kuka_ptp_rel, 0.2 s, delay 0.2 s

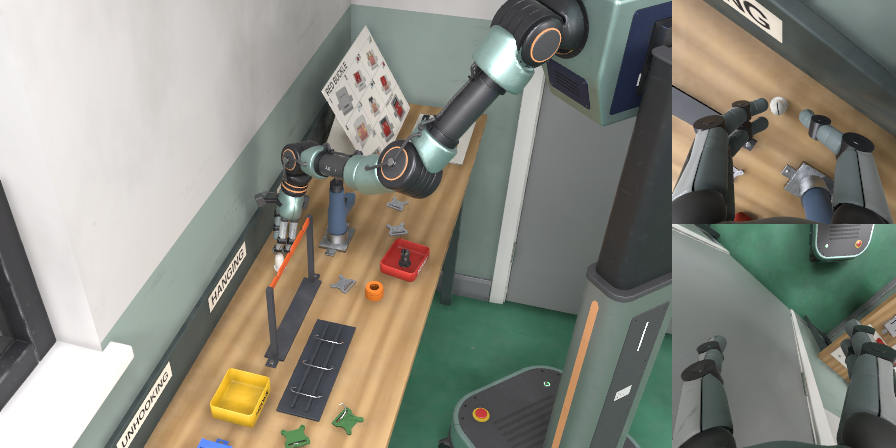R joints -12 104 113 -82 73 113, 408 -457 413, 0 0 -100, 0 100 0, 126, tips 0 -75 146, 12 74 147, -12 74 147. L joints 4 37 65 23 -67 156, 418 586 78, 7 26 -96, 97 -25 0, 34, tips 0 26 146, 12 -25 147, -12 -25 146. Torso joints 918. Base. Camera -872 1089 1233, 70 -35 -63, -46 -89 -1

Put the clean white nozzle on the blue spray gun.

L: PTP_REL {A1 1.81, A2 -1.88, A3 -5.23, A4 -1.44, A5 3.46, A6 -1.58}
L: GRIP(33.7)
